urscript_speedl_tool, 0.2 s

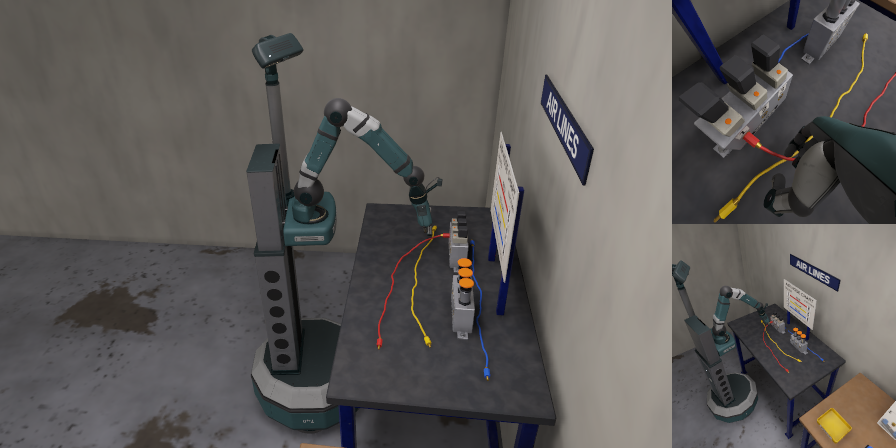R 312 1092 1709, 29 78 56, -2 59 -81, 17, tips 17 25 107, 17 70 108, 7 43 74. Base. Camera 1190, -3 53 85, 100 5 0

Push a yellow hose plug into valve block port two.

speedl(in_tool([-0.060, -0.084, 0.004, -0.02, -0.25, -1.22]), a=5)
rq_move(210)
set_thumb([0.000, 0.000, 0.000])
set_index([0.000, 0.000, 0.000])
set_middle([0.000, 0.000, 0.000])
set_base([0.000, 0.000, 0.00])
